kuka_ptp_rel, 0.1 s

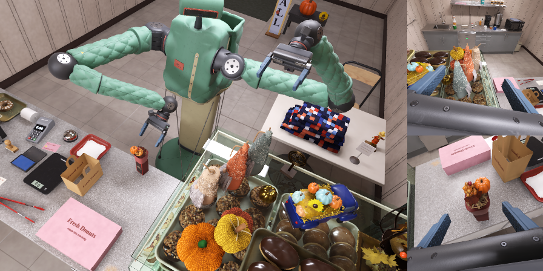R joints 97 18 -116 139 -139 102 135, 534 16 235, 73 -11 -68, -16 -99 -1, 100. L joints 37 93 20 125 -89 74 23, 522 501 840, 93 -13 -35, -19 -97 -16, 110. Torso joints 767. Camera 1230 536 1313, -62 -21 -76, -45 89 12

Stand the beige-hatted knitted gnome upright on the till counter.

R: PTP_REL {A1 1.73, A2 0.35, A3 1.49, A4 0.75, A5 0.66, A6 -1.12, A7 -1.92}
L: PTP_REL {A1 0.04, A2 -0.14, A3 -0.01, A4 0.06, A5 -0.10, A6 0.11, A7 0.01}
